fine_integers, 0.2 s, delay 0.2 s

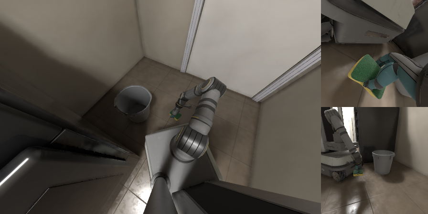R 361 -87 101, 9 -10 -99, -48 87 -13, 40, tips 13 10 105, 17 62 106, 3 64 106. Camera 4 141 968, 47 -12 -87, -25 -97 0
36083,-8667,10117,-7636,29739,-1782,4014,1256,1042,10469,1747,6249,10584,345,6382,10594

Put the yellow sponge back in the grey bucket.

40516,-7044,18510,-6340,30113,-1985,2524,1301,1906,10418,1738,5848,10489,356,5973,10540
